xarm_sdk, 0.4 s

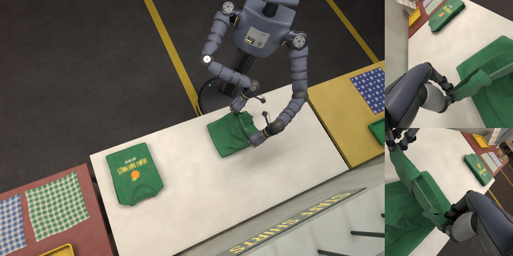R 486 82 195, -6 2 -100, 95 -32 -7, 1, tips 16 31 124, 21 47 124, 3 47 125, -13 47 122, -28 49 109. L 631 235 194, -5 4 -100, -75 66 7, 0, tips 14 -35 124, 21 -49 125, 8 -49 126, -13 -47 122, -27 -49 109. Base. Camera 1258 -61 1584, -36 -5 -93, -40 91 11
right.set_servo_cartesian([485.8, 81.8, 194.7, -176.2, 0.0, 71.4])
right.set_gripper_position(10)
right.move_thumb(16.0, 30.5, 123.9)
right.move_index(20.9, 46.6, 124.3)
right.move_middle(3.4, 46.6, 125.3)
right.move_ring(-12.7, 46.9, 121.6)
right.move_little(-27.9, 48.5, 109.3)
left.set_servo_cartesian([631.0, 234.7, 194.4, 176.0, -0.1, -131.5])
left.set_gripper_position(0)
left.move_thumb(14.2, -34.7, 123.8)
left.move_index(21.3, -48.5, 125.1)
left.move_middle(8.2, -49.1, 125.5)
left.move_ring(-12.5, -46.6, 121.8)
left.move_little(-27.3, -49.3, 109.0)
base.move(0.0, 0.0, 0.0)

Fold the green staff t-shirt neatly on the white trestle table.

right.set_servo_cartesian([489.0, 53.9, 194.5, -175.8, 0.3, 68.0])
right.set_gripper_position(0)
right.move_thumb(19.0, 64.0, 109.5)
right.move_index(18.9, 29.3, 115.1)
right.move_middle(5.3, 37.4, 119.9)
right.move_ring(-12.7, 47.4, 121.5)
right.move_little(-27.8, 48.5, 109.3)
left.set_servo_cartesian([643.2, 198.2, 194.6, 176.0, -0.1, -134.9])
left.move_thumb(19.0, -68.3, 108.4)
left.move_index(18.4, -28.9, 114.5)
left.move_middle(4.9, -39.5, 119.8)
base.move(0.0, 0.0, 3.5)
